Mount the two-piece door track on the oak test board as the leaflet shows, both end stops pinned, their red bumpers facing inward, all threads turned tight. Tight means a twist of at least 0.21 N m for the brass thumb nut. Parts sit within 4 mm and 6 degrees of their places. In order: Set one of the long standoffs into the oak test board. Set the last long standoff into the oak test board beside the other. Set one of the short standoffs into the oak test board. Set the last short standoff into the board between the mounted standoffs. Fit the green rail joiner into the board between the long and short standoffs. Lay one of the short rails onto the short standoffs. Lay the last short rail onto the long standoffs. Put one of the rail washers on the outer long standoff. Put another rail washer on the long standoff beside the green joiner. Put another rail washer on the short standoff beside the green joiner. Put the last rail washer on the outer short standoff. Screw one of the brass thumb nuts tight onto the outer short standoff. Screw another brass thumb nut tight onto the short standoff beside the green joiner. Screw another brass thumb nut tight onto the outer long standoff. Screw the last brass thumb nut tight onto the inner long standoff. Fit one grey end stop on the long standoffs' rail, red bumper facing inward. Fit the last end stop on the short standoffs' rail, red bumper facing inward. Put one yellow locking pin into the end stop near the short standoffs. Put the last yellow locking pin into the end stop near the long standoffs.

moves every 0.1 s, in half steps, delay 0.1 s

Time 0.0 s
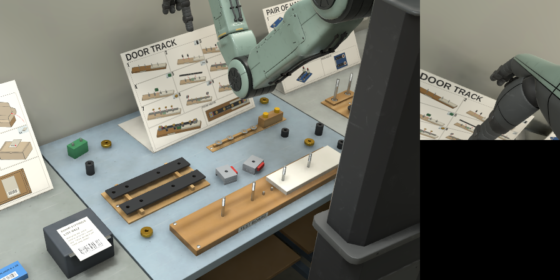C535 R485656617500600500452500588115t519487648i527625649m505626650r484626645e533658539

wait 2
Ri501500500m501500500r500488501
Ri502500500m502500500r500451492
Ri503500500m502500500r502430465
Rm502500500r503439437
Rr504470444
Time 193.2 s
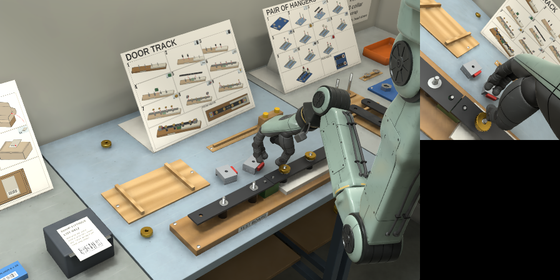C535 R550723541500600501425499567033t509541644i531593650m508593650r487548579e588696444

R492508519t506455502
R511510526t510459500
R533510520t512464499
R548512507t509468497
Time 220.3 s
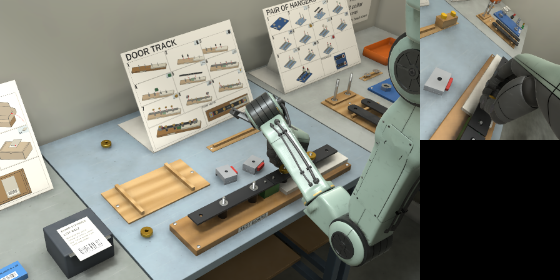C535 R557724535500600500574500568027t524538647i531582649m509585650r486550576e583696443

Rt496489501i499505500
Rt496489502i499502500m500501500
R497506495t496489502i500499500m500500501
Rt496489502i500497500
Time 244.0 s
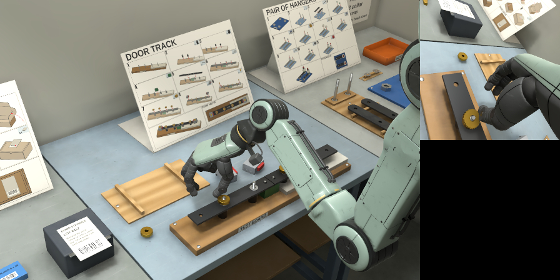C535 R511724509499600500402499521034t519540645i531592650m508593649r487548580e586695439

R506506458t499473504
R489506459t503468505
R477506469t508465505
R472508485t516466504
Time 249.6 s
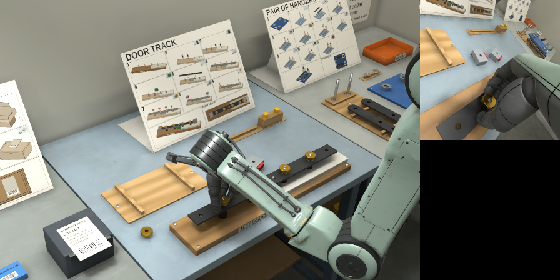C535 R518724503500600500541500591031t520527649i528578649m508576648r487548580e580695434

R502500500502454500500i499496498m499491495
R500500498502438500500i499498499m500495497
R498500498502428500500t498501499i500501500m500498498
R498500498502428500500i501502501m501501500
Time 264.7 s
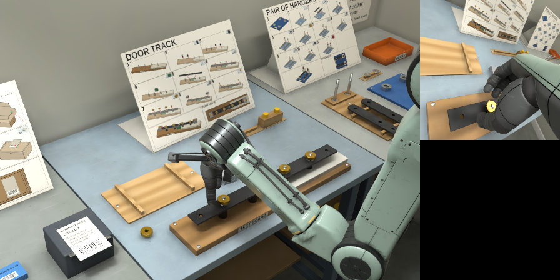C535 R507716499500600500498500600042t519525649i531586650m508587650r487549580e581695433

R441526487500444502500
R441528487500444502500
R442528485500444502500
R440528485500444502500
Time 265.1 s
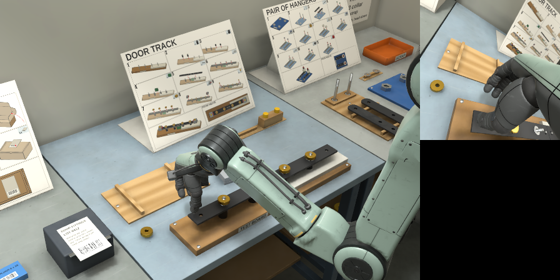C535 R494721496501600500456501590042t519525649i531586650m508587650r487549580e581695433

R441528487500444502500
R441528487499444504500
R441528487499446504500
R443528488500446502500
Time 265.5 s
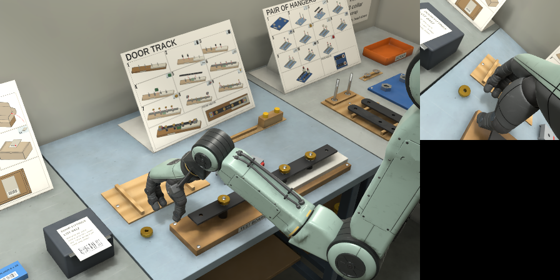C535 R481727492500600500423501564042t519525649i531586650m508587650r487549580e577695436

R453526491500444502500
R467524494498444502500
R480520496498450502500
R492514499500462502500
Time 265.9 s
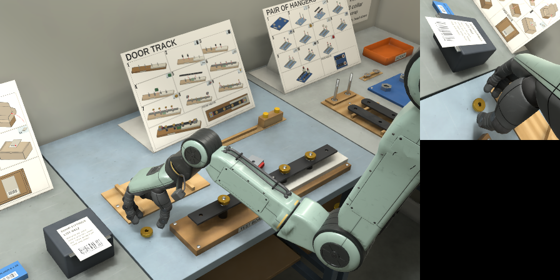C535 R472732491501600499404501527042t519525649i531586650m508587650r487549580e571693442

R500510500500476502500
hold
hold
R500500500500500500500
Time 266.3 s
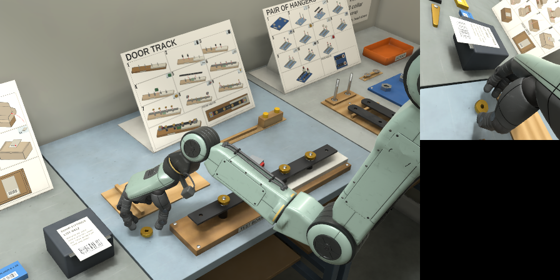C535 R471734490500600499401500512042t519525649i531586650m508587650r487549580e571693443

hold
hold
R502508498
R502516498
R502522500
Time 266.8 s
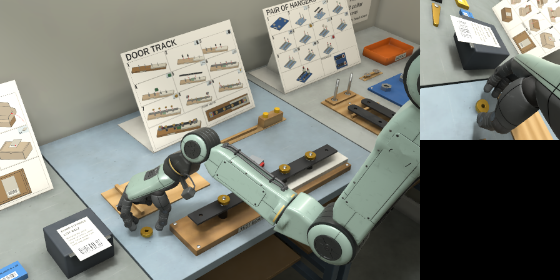C535 R472736490500600499401500512042t519525649i531586650m508587650r487549580e571693443

R500520500
R500516500
R500512500
hold
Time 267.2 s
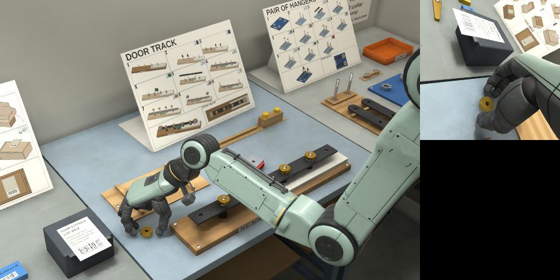C535 R472739490500600499401500512042t519525649i531586650m508587650r487549580e572693442

R500502500
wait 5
R500498500
hold
hold
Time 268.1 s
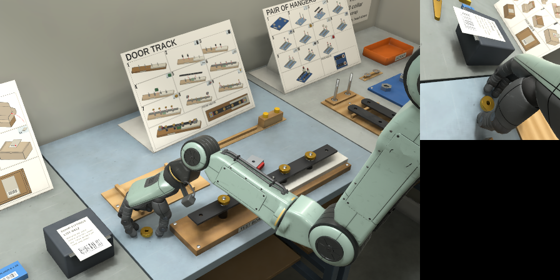C535 R472739490500600499401500512042t519525649i531586650m508587650r487549580e572693442

hold
Rt500503500i500496500m500496500
Rt500505500i500495500m500495500
Ri500495500m500495500
Rt500504500i500495500m500495500
Rt500504500i500495500m500495500
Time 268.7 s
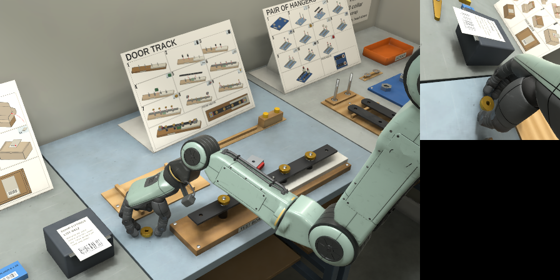C535 R472739490500600499401500512033t520530649i531581650m508582650r487549580e572693442

Ri500495500m500495500
Rt500504500i500495500m500495500
Rt500504500i500495500m500495500
Rt500499500i500494500m501500500
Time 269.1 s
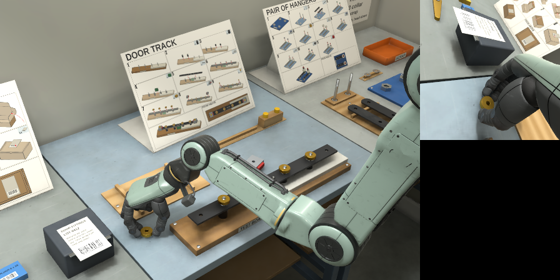C535 R471739490500600499401500512024t520533649i531576650m508576650r487549580e572693442

Rt500505499i499498499m500498499
Rt501515496i499495498m500494497r500500497
Rt502520494i499494497m499491496r500500496
R502490500t502518495i499492498
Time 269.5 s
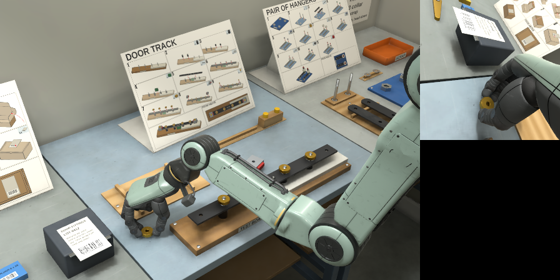C535 R472739490500600499401500512022t520534648i531574650m508576650r487549578e572693442

R502474500i499491497m500490496r500500497
R513454505500498500500t501516496r500500497
R532432514500496500500r500500497
R558424525500492498500t501520494i498491497m499489496r500500497
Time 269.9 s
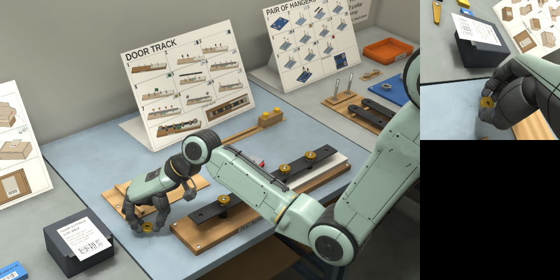C535 R474732491500600500401500511020t520535648i531573650m509575650r487549574e572693443

R585432536500490498500t501523493i498490497m499489496r500501497
R602446543500488500500t501525492i498489497m499487495r500501497
R609460547498486498500r500501497
R613468549498486498500r500501497
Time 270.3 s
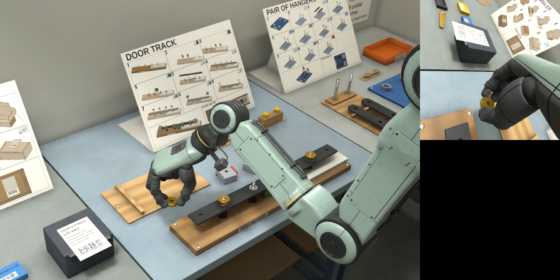C535 R493718499499600500400499503020t520535648i531573650m508575650r487550570e578694445

R615470550500488498500t502524492
R615472548500488498500
R615474548499486496500r500501499
R611484549499486496500
